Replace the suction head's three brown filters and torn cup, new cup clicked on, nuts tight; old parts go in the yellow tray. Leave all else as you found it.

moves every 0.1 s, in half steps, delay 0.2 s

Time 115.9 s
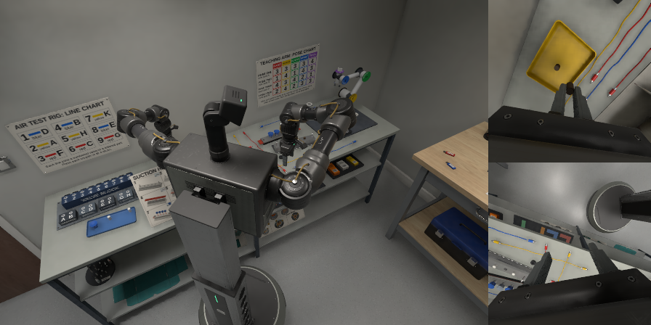C544 R538752509500600500449500414071e582659473 L366782572500600500570500429015e346685521

L440556523
L450548519
L468530513502498502500
L486512506
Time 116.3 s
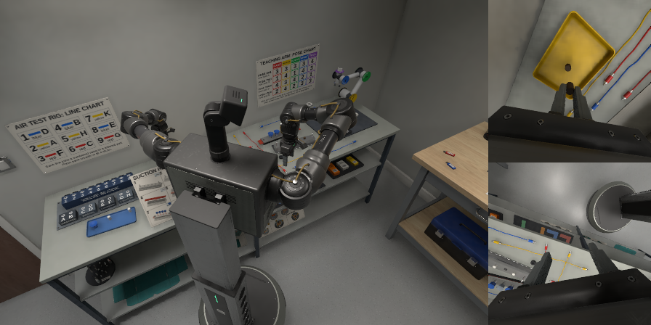C544 R538752509500600500449500414071e582659473 L357791575501600499570499429015e350690524

hold
hold
hold
hold
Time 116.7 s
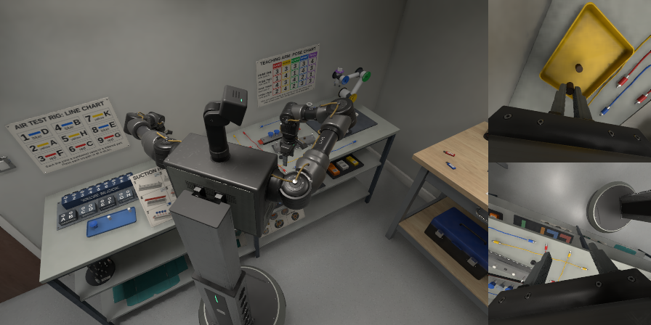C544 R538752509500600500449500414071e582659473 L352795577500600500571500429015e352693525

L502522502
L504544502
L504552500
L500544500
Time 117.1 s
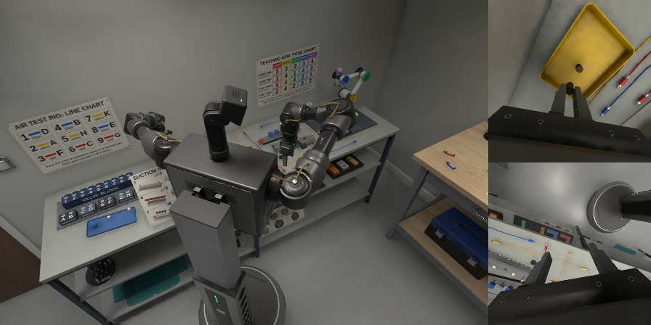C544 R538752509500600500449500414071e582659473 L352797577500600500571500430015e352693525

L500532500
L500520500
L500510500
L500504500500500500513
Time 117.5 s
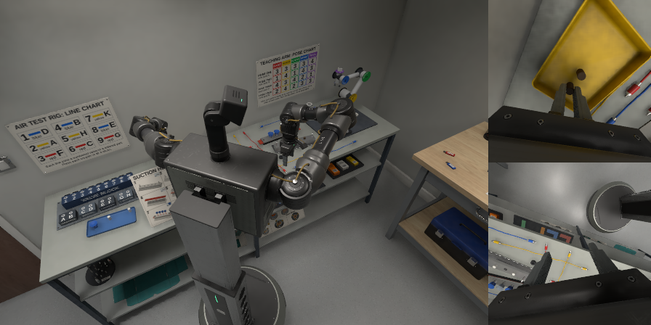C544 R538752510500600500449500414071e582659473 L353806577500600500571500429015e356700527

L500502500
hold
hold
hold
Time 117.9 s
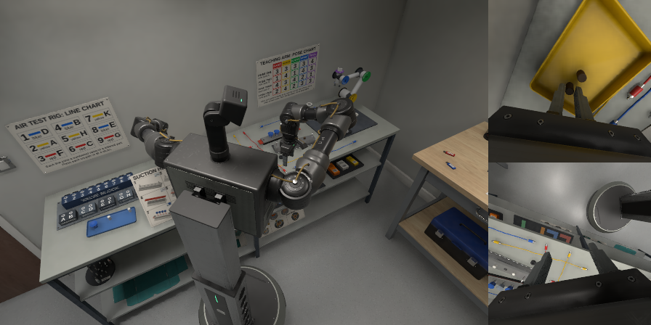C544 R538752509500600500449500414071e582659473 L353808577500600500571500429026e358701527

hold
hold
hold
L500500498
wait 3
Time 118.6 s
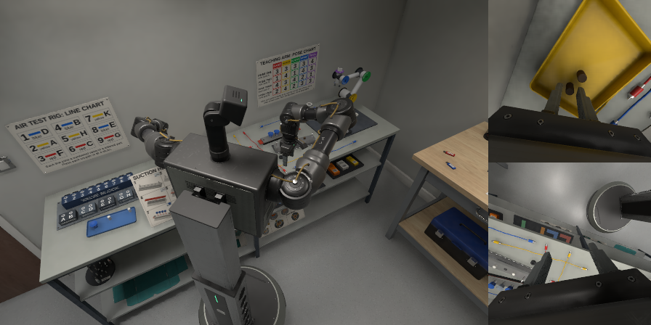C544 R538752509500600500449500414071e582659473 L353808577500600500571500429028e358701527

L500476498
L500452498
L500424500
L506412498
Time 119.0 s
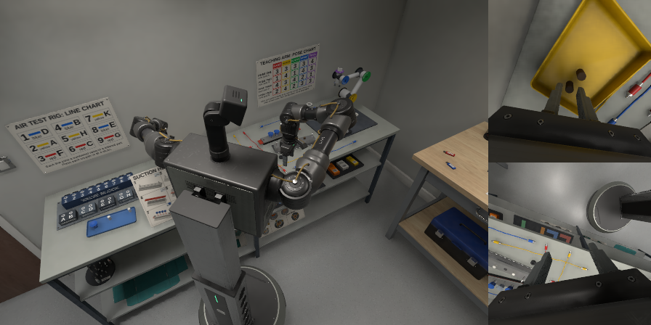C544 R538752510500600500449500414071e582659473 L353805577500600500571500429028e357700527

L532420493e474446487
L560440487
L578468482
L578488482
